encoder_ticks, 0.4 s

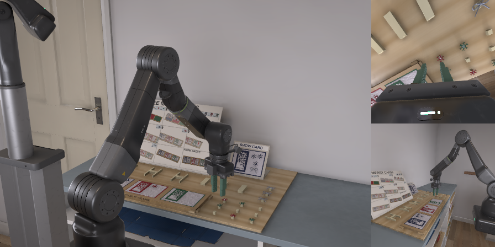R joints 12 45 86 0 49 13, 541 -169 53, 0 0 -100, -42 -91 0, 34. Torso joints 486. Base. Camera -761 -711 756, 85 44 -30, 46 -89 -2
2185,2562,3032,2051,2600,2191,34,486,0,0,2048

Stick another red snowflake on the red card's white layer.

2215,2580,3013,2051,2600,2107,34,486,0,0,2048
